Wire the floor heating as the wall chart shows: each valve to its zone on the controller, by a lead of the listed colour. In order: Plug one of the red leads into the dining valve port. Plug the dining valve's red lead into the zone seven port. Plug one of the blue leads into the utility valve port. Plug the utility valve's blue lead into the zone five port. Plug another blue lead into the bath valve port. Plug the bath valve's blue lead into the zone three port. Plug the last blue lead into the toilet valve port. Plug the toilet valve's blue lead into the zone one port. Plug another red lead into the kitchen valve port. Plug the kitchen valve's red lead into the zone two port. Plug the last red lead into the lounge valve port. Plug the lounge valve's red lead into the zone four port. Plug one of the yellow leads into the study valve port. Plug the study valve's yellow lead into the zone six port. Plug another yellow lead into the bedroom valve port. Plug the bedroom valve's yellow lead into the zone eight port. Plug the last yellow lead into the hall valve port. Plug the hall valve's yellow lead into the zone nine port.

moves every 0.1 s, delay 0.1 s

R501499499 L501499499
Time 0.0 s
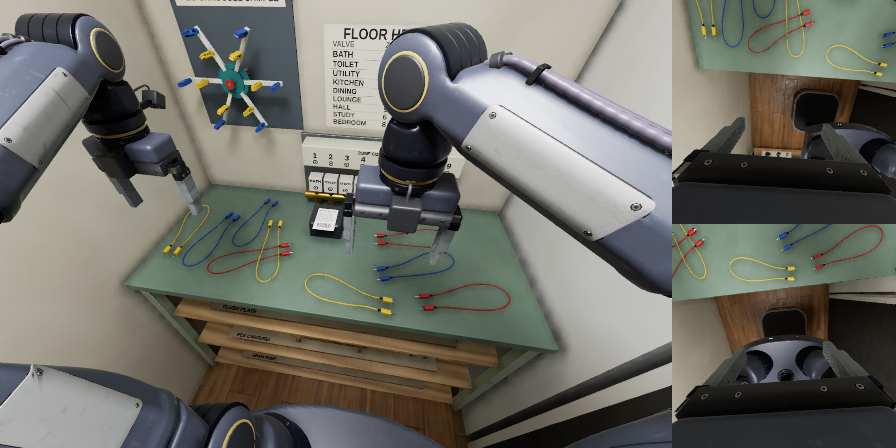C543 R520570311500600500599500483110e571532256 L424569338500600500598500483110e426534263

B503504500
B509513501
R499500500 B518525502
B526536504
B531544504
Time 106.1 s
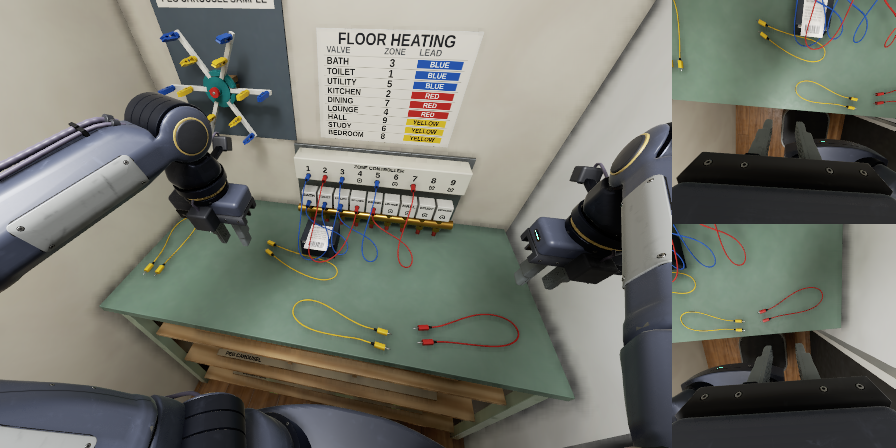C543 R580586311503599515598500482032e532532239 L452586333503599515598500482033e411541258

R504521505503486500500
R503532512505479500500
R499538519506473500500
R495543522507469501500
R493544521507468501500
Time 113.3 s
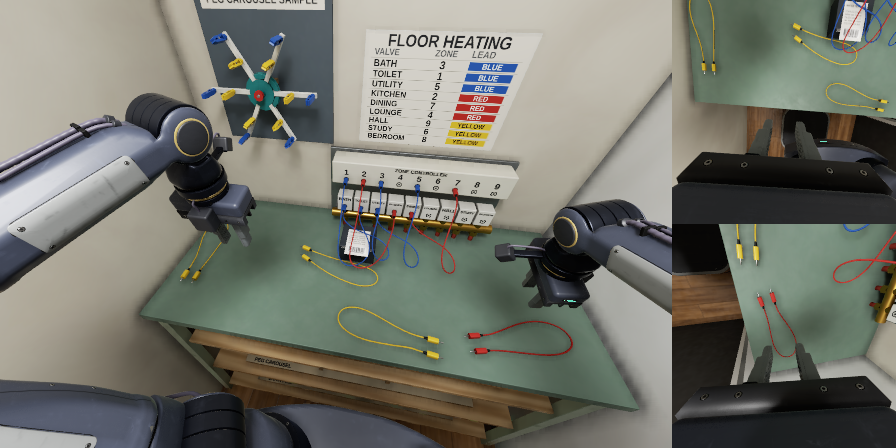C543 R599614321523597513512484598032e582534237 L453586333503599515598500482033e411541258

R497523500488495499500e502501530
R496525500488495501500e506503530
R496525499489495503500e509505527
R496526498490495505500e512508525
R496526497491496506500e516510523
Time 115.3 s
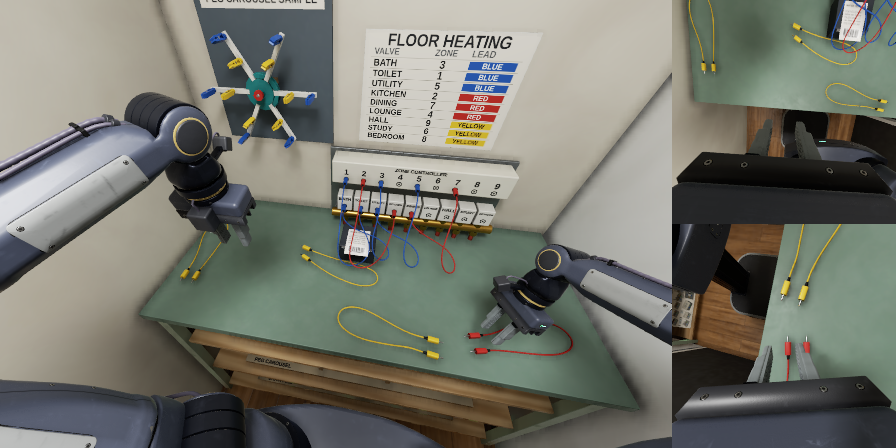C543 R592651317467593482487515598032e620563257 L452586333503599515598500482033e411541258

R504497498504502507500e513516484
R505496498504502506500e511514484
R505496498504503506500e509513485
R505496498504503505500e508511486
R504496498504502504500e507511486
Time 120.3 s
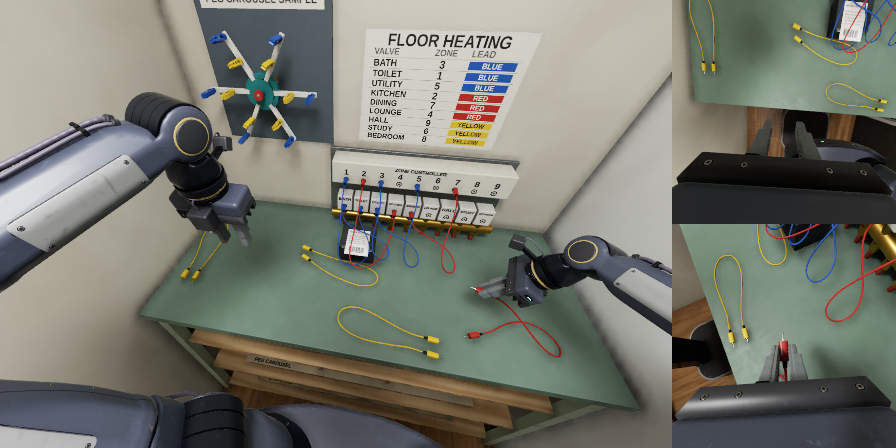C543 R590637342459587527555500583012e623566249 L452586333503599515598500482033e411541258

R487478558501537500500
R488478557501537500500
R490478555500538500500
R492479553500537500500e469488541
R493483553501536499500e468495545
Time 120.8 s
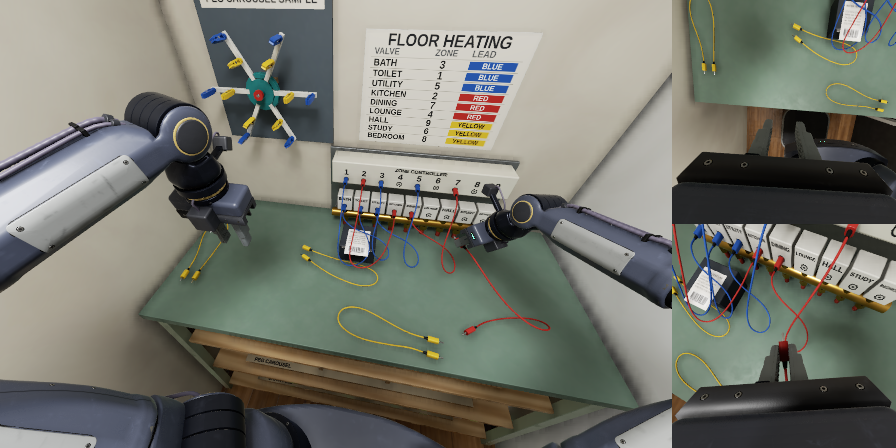C543 R584625372484587547595501530012e609555268 L453586333503599515598500482033e411541258

R494492553501535499500e467503550
R497512549501527499500
R502532542500516499500
R505545536500508499500
R505548530
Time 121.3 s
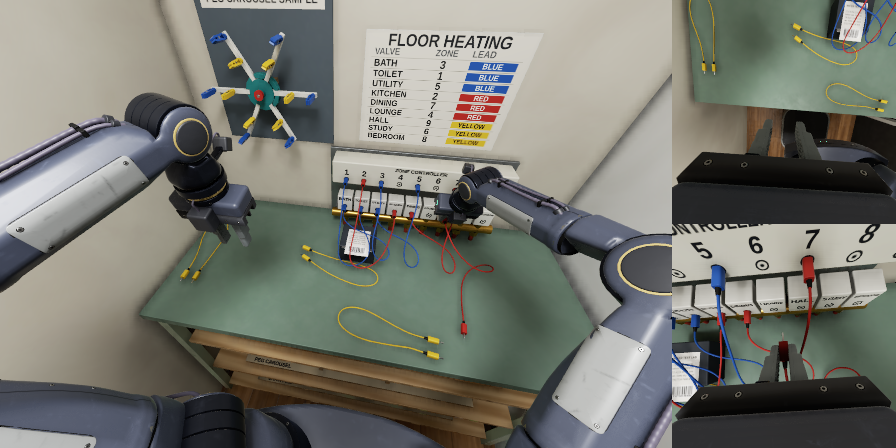C543 R582630398508587549599501483012e595559292 L453586333503599515598500482033e411541258

R498540523
R492529519
R491515514
R494505510
hold
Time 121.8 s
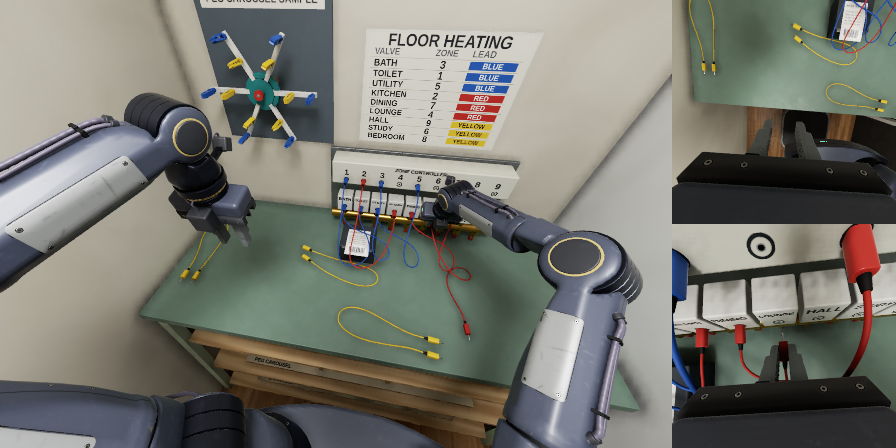C543 R580646409509587549598500482012e590572306 L452586333503599515598500482033e411541258

R499500501
hold
hold
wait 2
R501499499
hold
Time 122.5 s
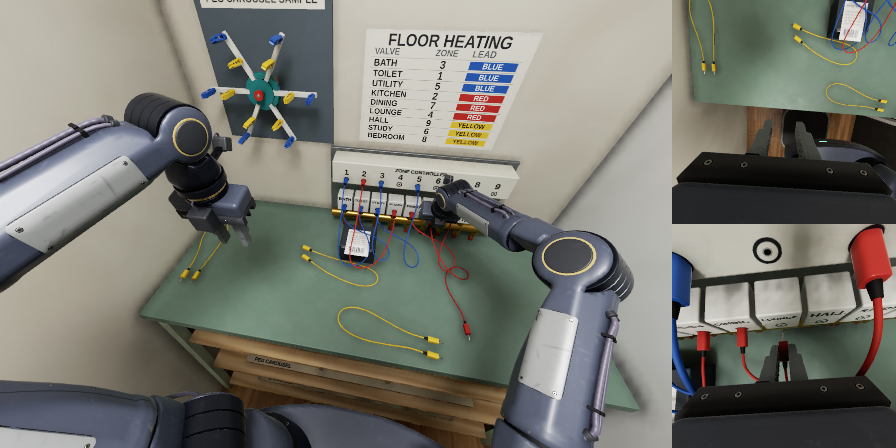C543 R579646410509587549598500483012e590573307 L452586333503599515598500482033e411541258

R501499499
hold
hold
R500499502
R500499505
R500499508
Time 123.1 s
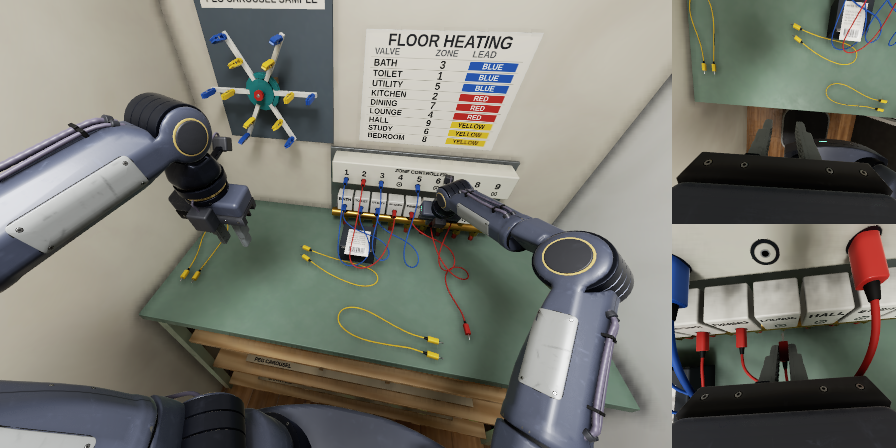C543 R580646411509587549598500482012e589574308 L452586333503599515598500482033e411541258

R501499508
R502500508
R503499509
R503499510
R503499510
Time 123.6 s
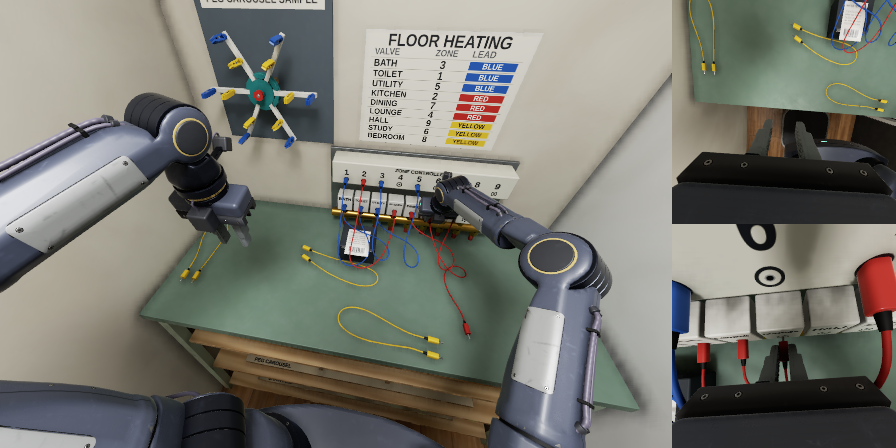C543 R580646415509587549598500483012e588578311 L453586333503599515598500482033e411541258

R503499509
R502499505
R502499501
R501499497
hold
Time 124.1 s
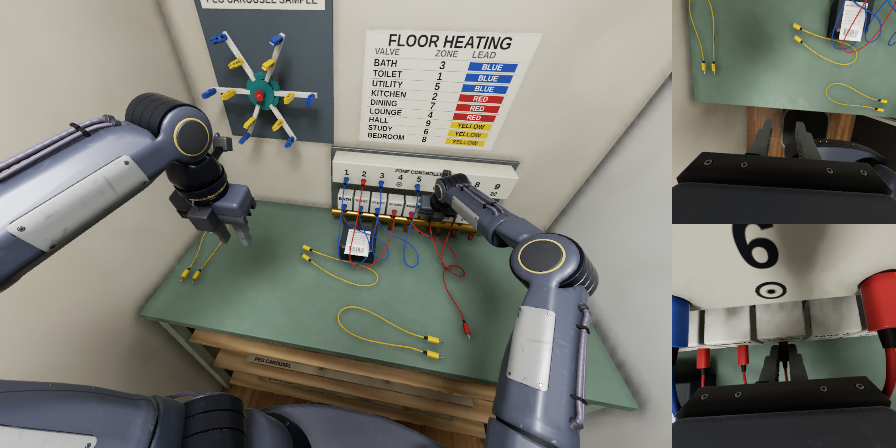C543 R580646417508587548599500483012e587580313 L453586333503599515598500482033e411541258

hold
hold
R500499497500500500520
hold
hold
hold
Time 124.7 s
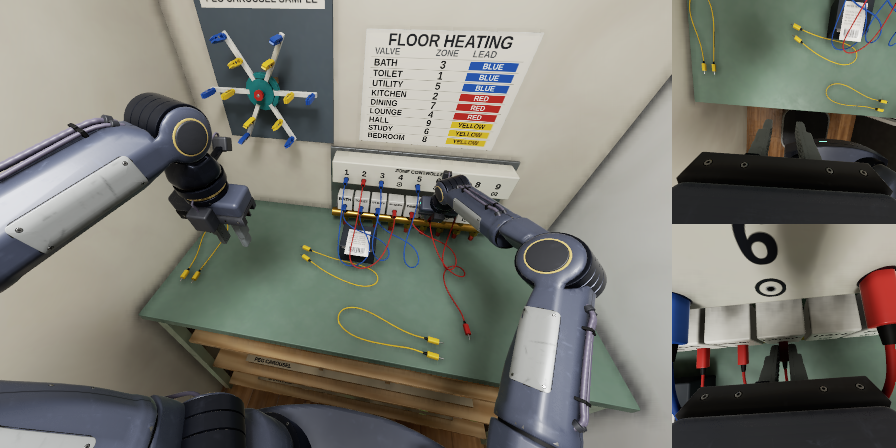C543 R580646416509587549599500483012e587578311 L452586333503599515598500482033e411541258

hold
hold
R500492496
R498479488e506487490
R496465480
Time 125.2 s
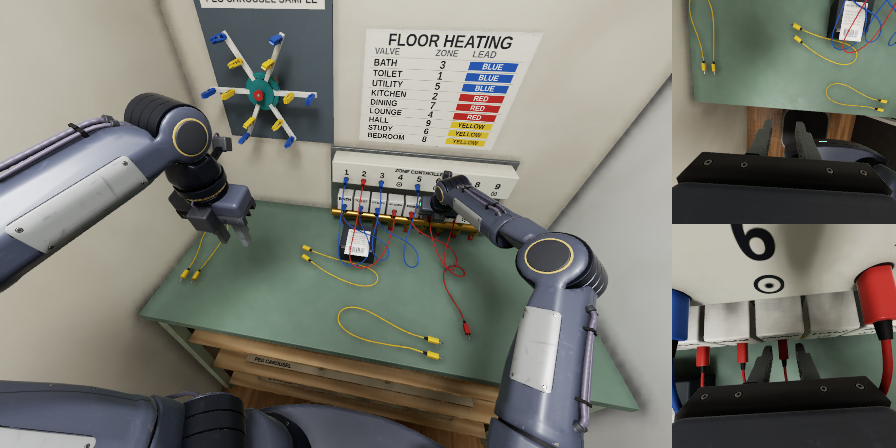C543 R580645416509587549598500483032e587577311 L452586333503599515598500482033e411541258

R496456474
R495450471
R494449468
R494455468
R495465471
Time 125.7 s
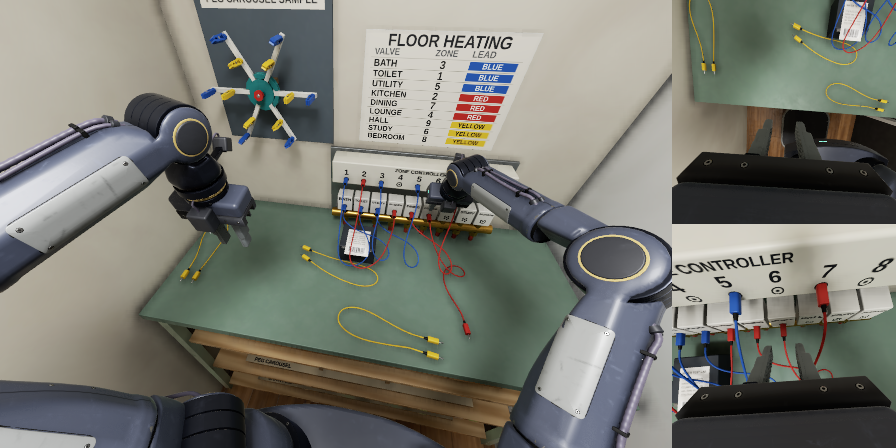C543 R578623403509586549598500483032e590561298 L452586333503599515598500482033e411541258

R496479479
R498492490
R500498497
hold
hold
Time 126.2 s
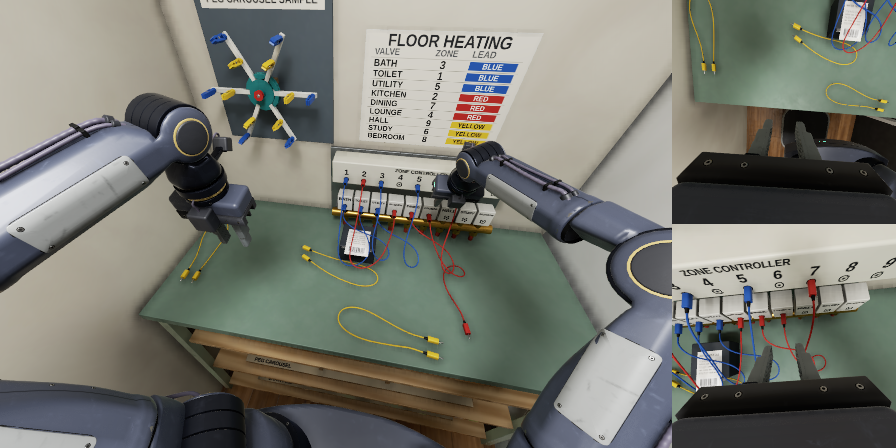C543 R577613394509587549598500483032e591554289 L453586333503599515598500482033e411541258

hold
B500505500
B500517500
B500532500
B500545500
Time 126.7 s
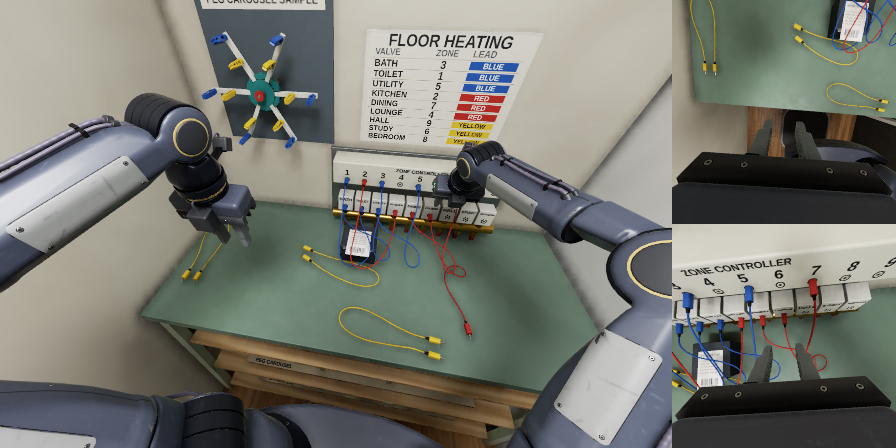C543 R576613394508587549598500483032e589554290 L452586333502599515598500482033e409541258

B500554500
B499560500
B499559500
B500553501
B500546500
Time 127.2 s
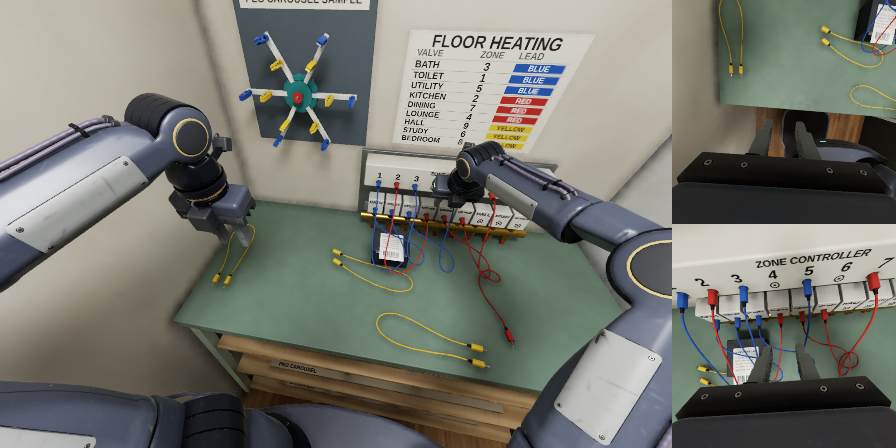C543 R577613394509587549598500483032e591554289 L453586333503599515598500483033e412541258

B500532500
B500517500
hold
hold
hold
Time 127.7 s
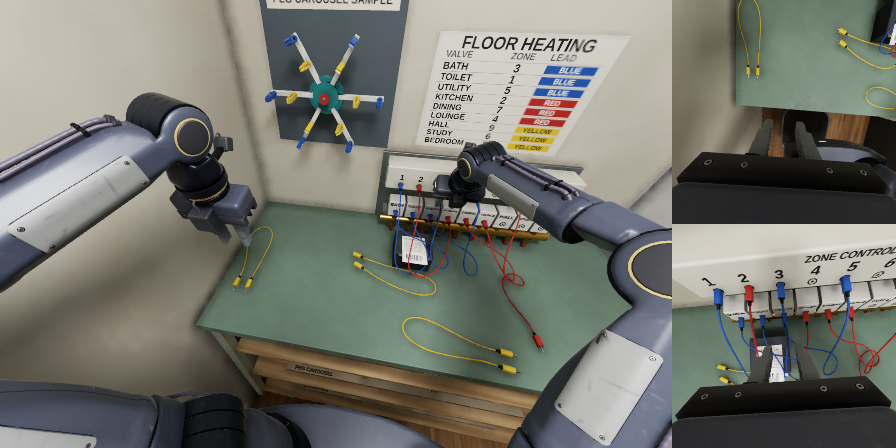C543 R577613394509587549598500482032e592554289 L453586333503599515598500482033e412541258

hold
hold
hold
hold
R515502496500508500500
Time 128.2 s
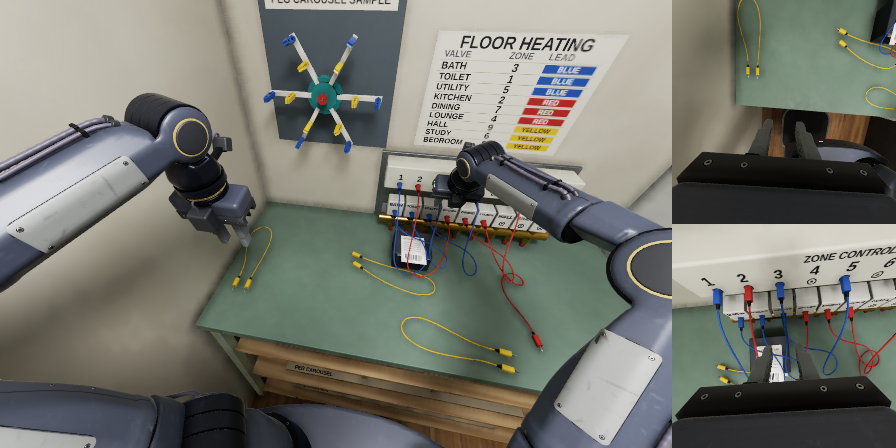C543 R577613394509587549598500483032e591554289 L452586333503599515598500482033e411541258

R531505493501517500500
R546508489501526500500
R554510486501532500500
R558511482501536499500
R557511477501536498500
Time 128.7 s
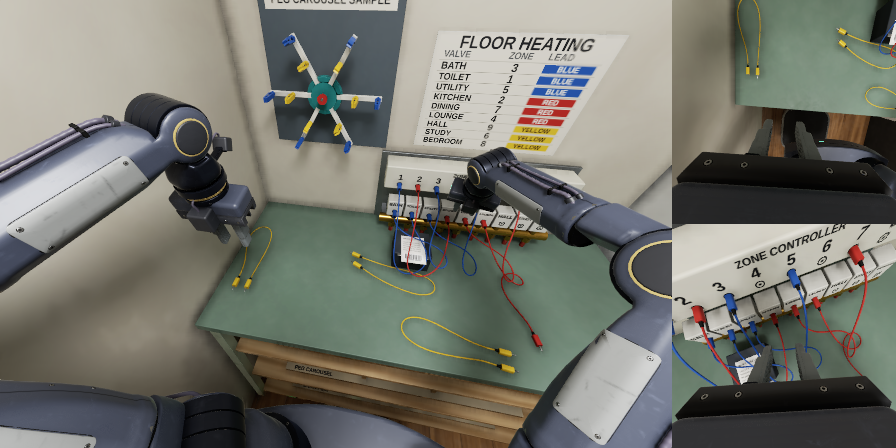C543 R594616390525586544586500450032e590552288 L452586333503599515598500482033e411541258

R555511472501537498500e501502502
R551511469501537499500
R547512466501537499500
R542512464501537498500
R536512461500537498500
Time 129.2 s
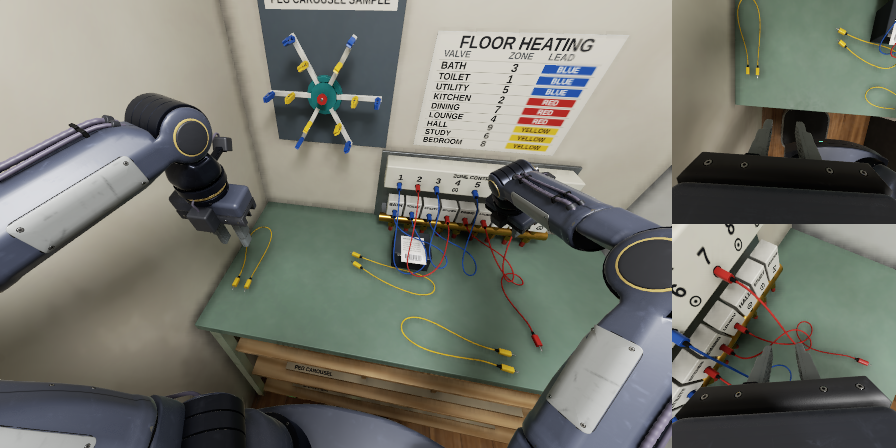C543 R623623376549585519536500407032e590553289 L452586333503599515598500482033e411541258

R531512460499536499500
R526512459499537499500
R521511459500537498500
R515512461499536498500e507512507
R511512461499537499500
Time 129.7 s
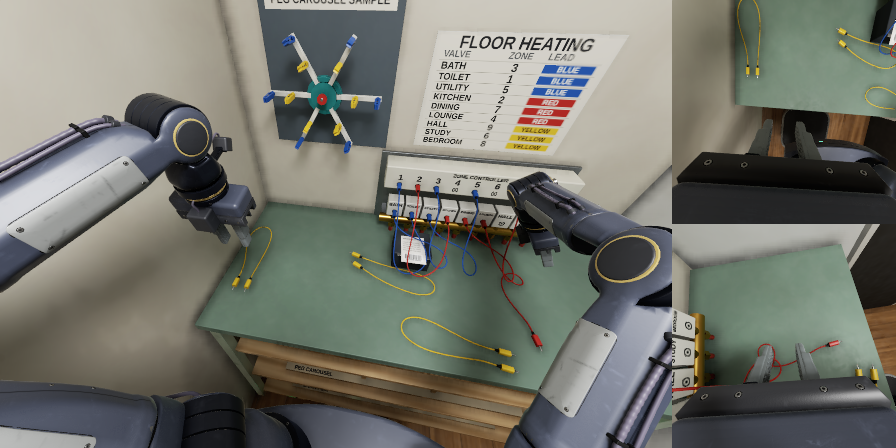C543 R639630355553583483469500405032e591557292 L452586333503599515598500482033e411541258

R505512465499536499500
R500511467499537499500
R495512471498536499500
R492514475498536499500
R490520478499536500500
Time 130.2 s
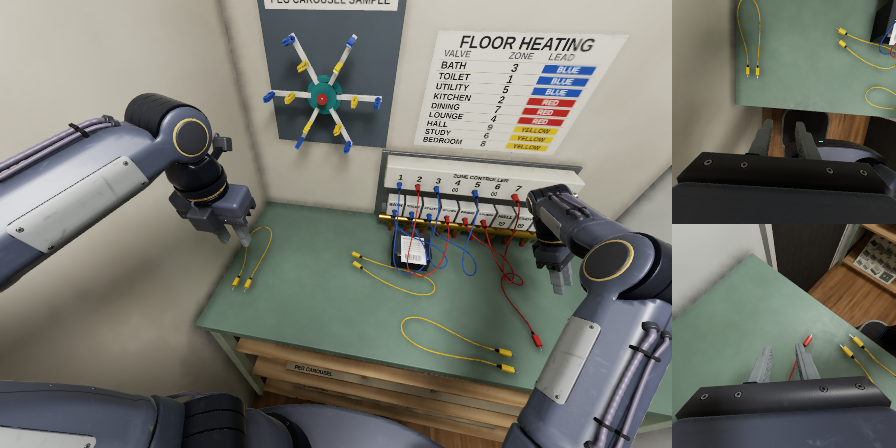C543 R641636338532581451416500445032e595564297 L452586333503599515598500482033e411541258

R489526481499532500500
R491536482499527500500
R493544483499521500500e516521503
R495544485499515500500e515520501
R496535489500510500500
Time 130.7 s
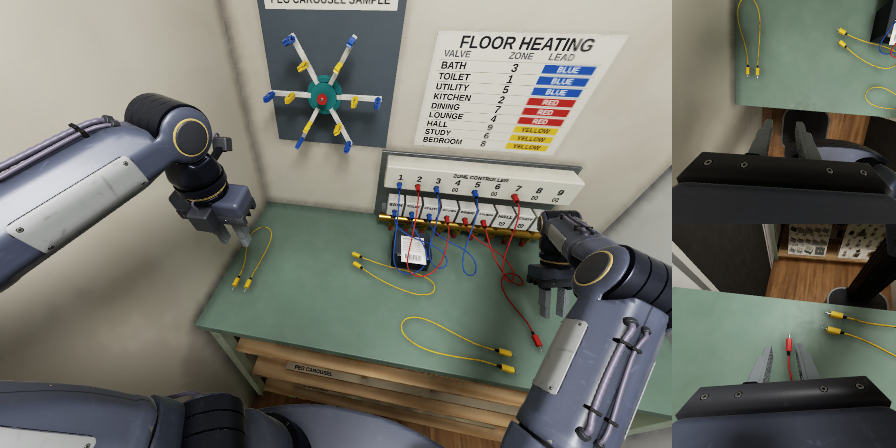C543 R636653328502580440400500497032e601574300 L452586333503599515598500482033e411541258

R498519494
R499505498
hold
R500499499
R500500498
R499509493
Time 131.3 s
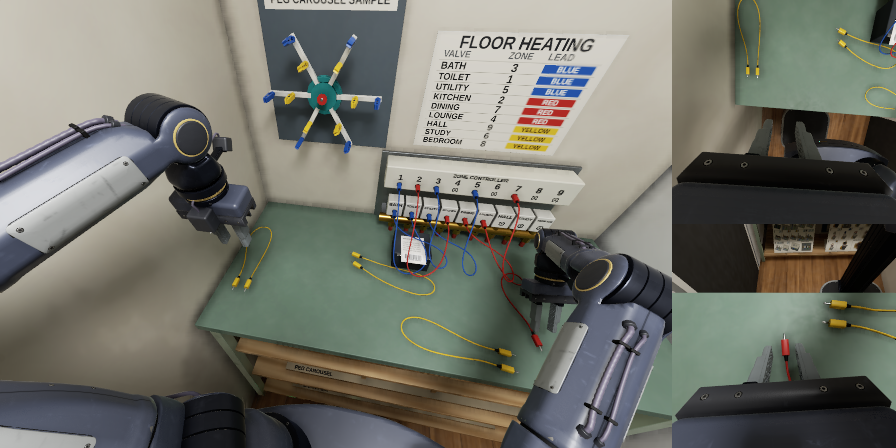C543 R635662325497580440400500506032e604578300 L452586333503599515598500482033e411541258

R498518489
R499522491
R499520496500500500468
R499513499
hold
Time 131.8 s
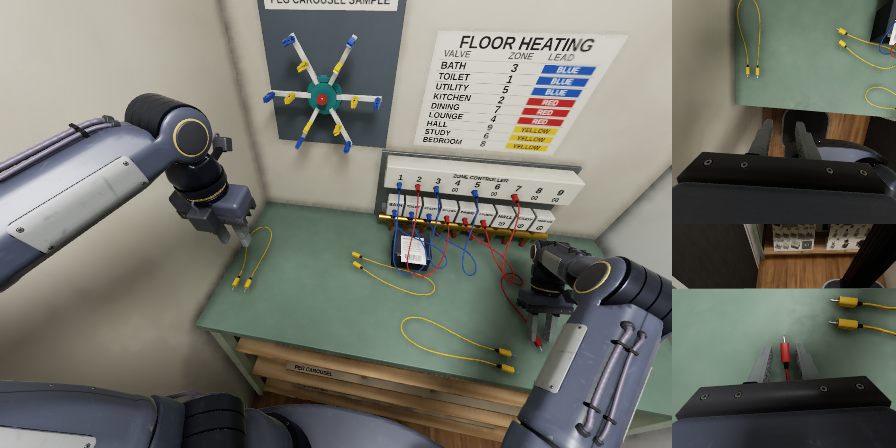C543 R635671322497580440400500506032e605580300 L452586333503599515598500482033e411541258

hold
hold
hold
R500497499500499500500
R500484501500496500500
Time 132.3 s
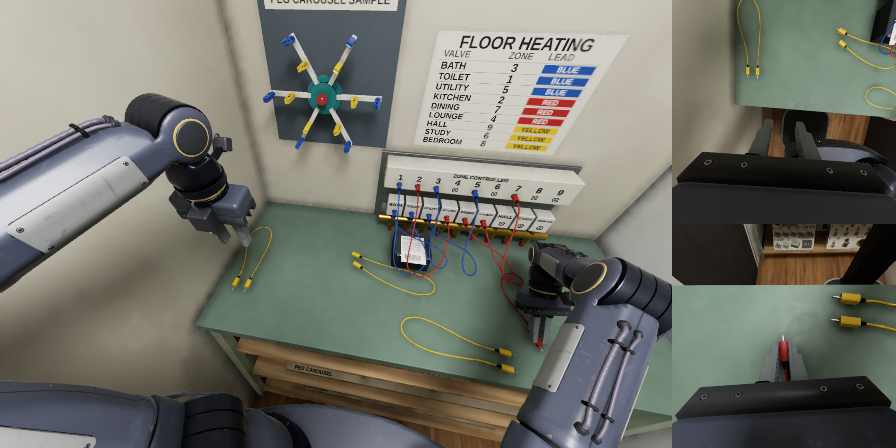C543 R635672322497580440400500506012e605581301 L452586333503599515598500482033e411541258

R501469503500492500500
R503454506501486500500
R507447507500480500500
R511448511500473500500
R515457515500469500500e490479490
